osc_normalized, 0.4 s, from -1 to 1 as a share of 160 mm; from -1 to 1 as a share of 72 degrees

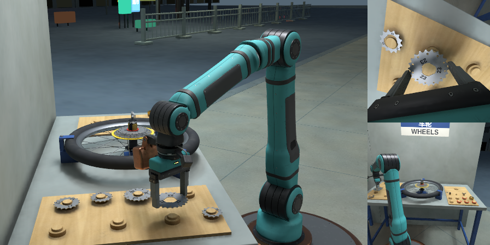R 595 312 68, 0 0 -100, 88 47 0, 94. Camera 884 1358 601, -29 -92 -28, -95 30 0

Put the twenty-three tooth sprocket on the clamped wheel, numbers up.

[0.011, -0.650, 0.209, -0.004, -0.001, -0.060, -0.56]
